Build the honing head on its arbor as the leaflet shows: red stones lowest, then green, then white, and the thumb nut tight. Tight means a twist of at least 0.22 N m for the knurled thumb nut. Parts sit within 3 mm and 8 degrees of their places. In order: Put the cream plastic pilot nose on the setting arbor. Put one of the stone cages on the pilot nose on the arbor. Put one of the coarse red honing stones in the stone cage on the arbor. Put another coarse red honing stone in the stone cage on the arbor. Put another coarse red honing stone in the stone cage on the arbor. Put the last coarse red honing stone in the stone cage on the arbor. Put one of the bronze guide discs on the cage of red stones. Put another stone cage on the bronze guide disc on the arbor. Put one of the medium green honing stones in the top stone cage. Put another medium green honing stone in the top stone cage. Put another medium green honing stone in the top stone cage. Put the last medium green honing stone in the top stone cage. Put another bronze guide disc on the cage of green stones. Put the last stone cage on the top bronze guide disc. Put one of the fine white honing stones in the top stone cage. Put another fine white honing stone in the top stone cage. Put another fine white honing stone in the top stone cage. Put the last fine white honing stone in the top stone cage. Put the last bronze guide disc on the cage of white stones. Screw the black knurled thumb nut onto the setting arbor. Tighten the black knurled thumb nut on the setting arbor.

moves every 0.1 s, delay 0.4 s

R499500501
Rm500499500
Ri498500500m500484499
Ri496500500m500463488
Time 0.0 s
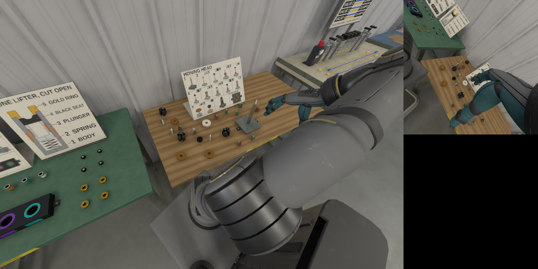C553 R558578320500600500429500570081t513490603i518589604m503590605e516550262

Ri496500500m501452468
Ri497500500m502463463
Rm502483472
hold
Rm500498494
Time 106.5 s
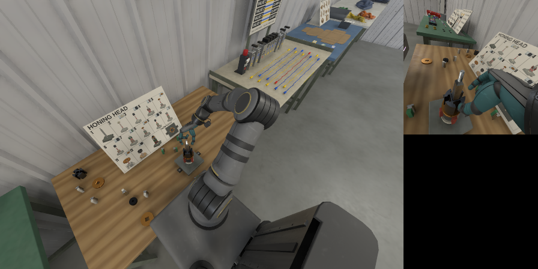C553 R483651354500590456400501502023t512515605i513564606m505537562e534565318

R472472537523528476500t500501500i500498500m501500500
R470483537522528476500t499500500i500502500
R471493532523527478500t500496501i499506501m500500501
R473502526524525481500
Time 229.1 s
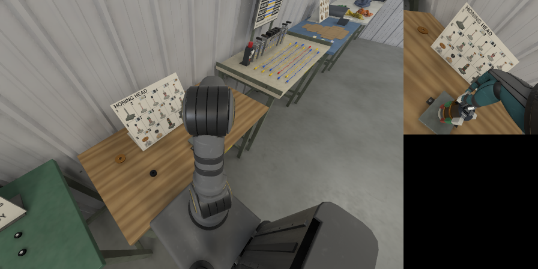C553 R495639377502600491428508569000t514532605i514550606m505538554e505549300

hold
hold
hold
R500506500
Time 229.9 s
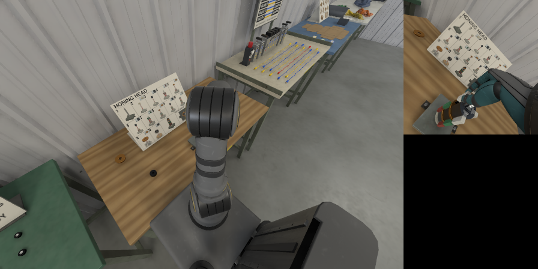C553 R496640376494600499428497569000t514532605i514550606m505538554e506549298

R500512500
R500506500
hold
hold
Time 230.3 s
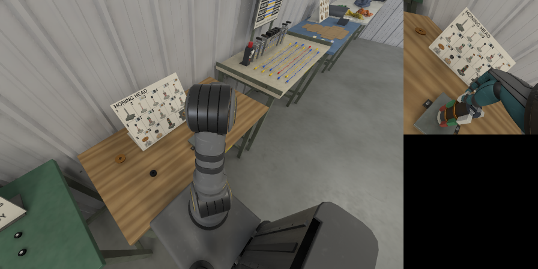C553 R496646376494600499427496569000t514532605i514550606m505538554e506550302

hold
R500500501t501507498i501493498
R500501501t500502499i500498499
Rt500499500i500501500
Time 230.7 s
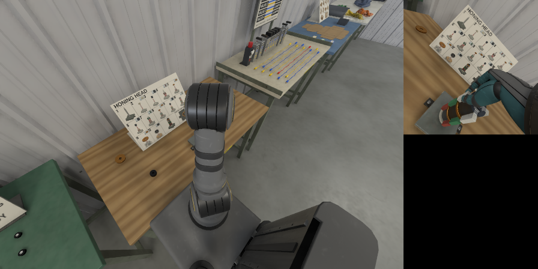C553 R496648376494600499428496569000t514532605i514550606m505538554e505551304

Rt500499500i500501500
Rt500498500i500502500
R499498500t500498500i500503500
R498494499t500493500i500506500m500500501
R495489496t500489500i500510500m500498503
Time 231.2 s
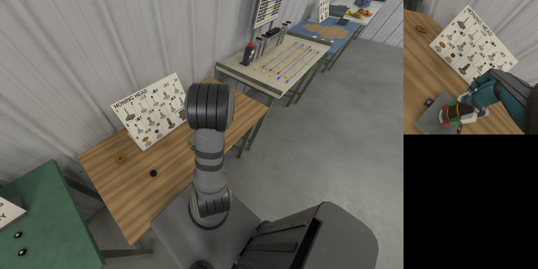C553 R496649376494600499428496569002t514530605i514551606m505538554e505551304

R486482489499500499500t499485500i499514500m500499503
R475477480498500498500t499483499i499516499m500499506
R458478470495500495500t499482499i499518499m500500505
R446484464493500493500t500483499i500515499m500500505
R435491461491500491500i500509500
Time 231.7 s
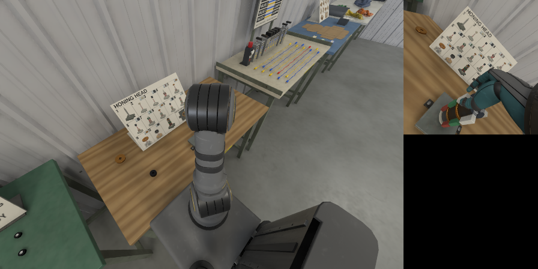C553 R495646375494600499428497569013t513522605i513559606m505537556e506550302

R430495462491502491500
R426498465491505491500
R424499469491507492500
R422500474493509494500
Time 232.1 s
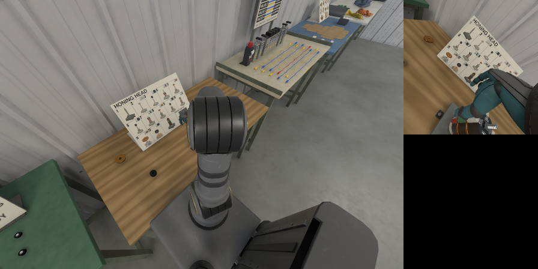C553 R481640365500600493428505569042t512502604i513579605m505536561e507547290

R421500479495511497500
R420500484499512500500
R420501489502512503500
R422508494505512505500
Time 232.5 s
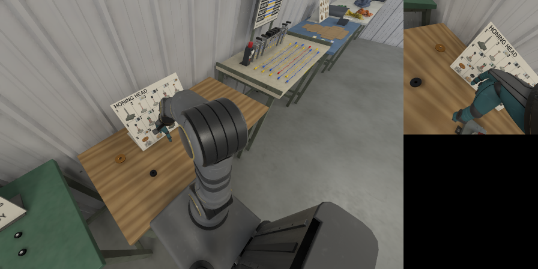C553 R456639352511598482433520571048t513498604i513580605m505536562e505547286

R427517499507513506500
R433533503508514506500
R440545507508514506500
R444555510509514505500e431542496
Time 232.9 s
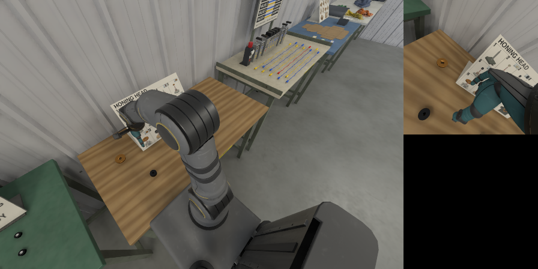C553 R428639346509598480443522579048t513498604i513580605m505536562e495549292

R448559512509514504500
R454558511509513504500
R462554510507511503500
R475542507505508503500
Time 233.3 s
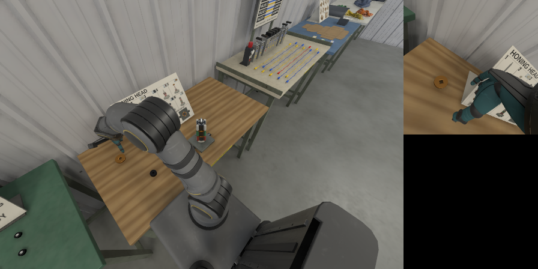C553 R404650347501599487455511589048t513498604i513580605m505536562e478556297

R486530505
R496516504
R500507503
hold
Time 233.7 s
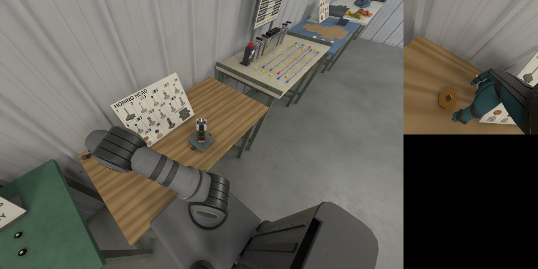C553 R388670350496600496468502595048t513498604i513580605m505536562e456574294

hold
hold
hold
hold
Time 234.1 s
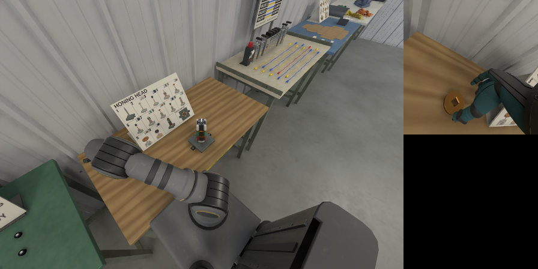C553 R386676351495600498470500595048t513498604i513580605m505536562e451582294

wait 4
R501499501
hold
hold
R501508501
R500518501
R500529501
R500532501
R501527501
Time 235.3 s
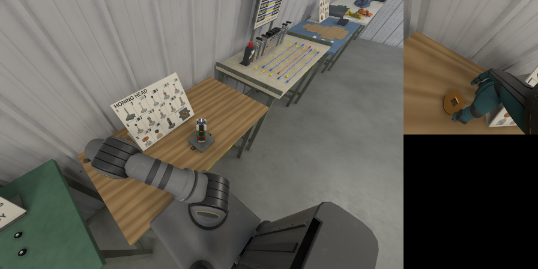C553 R386676351495600498470500595048t513498604i513580605m505536562e451582293

R501519500
R501510500
hold
hold
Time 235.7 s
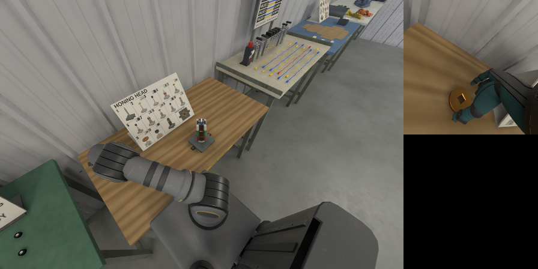C553 R386685351495600498470500596048t513498604i513580605m505536562e449587294

hold
Rt500506500i500495500
hold
Rt500506500i500495500
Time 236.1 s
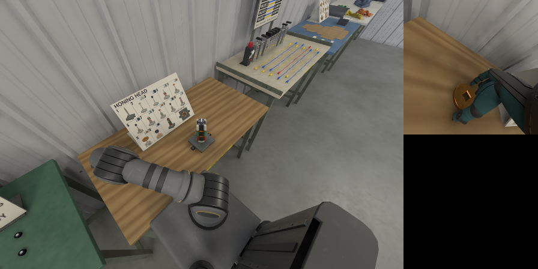C553 R386689351495600498470500595048t513498604i513580605m505536562e447591293

Rt500506500i500494500
Rt500505500i500494500
Rt500505500i500494500
Rt500500501i500494500
Rt500499500i500494500
Rt500502500i500497500
Rt500508500i501493500m500500499
